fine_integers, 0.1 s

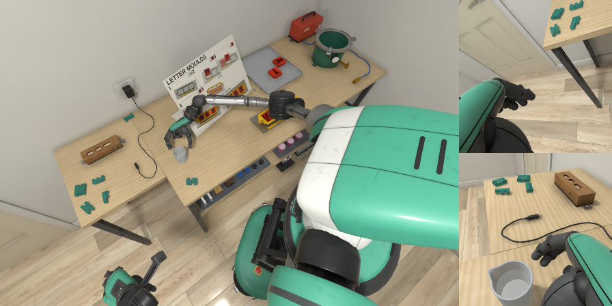R 611 -167 865, -23 55 -80, 92 38 -1, 72, tips 15 3 124, 23 91 125, 6 90 125, -10 40 66, -21 40 59. L 469 332 971, 0 0 -100, -100 0 0, 96, tips 15 12 123, 21 -106 124, 4 -106 125, -13 -107 122, -28 -104 102. Base. Camera 210 215 1713, 19 -44 -88, -93 -37 -1
61106,-16676,86455,-14330,-21334,-4596,7218,1492,322,12403,2336,9063,12498,596,9019,12525,-1001,4024,6630,-2146,3958,5936,46943,33211,97056,-22183,22194,42,9600,1507,1200,12308,2110,-10566,12423,396,-10620,12530,-1255,-10691,12154,-2813,-10438,10221,0,0,0

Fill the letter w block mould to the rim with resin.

60515,-15085,84517,-14231,-21387,-4561,7222,1505,300,12401,2334,9065,12495,596,9034,12527,-1003,4028,6645,-2122,3934,5935,46928,33190,97068,-22182,22194,41,9600,1505,1199,12309,2111,-10566,12424,395,-10620,12530,-1256,-10691,12154,-2814,-10438,10222,4,13,1
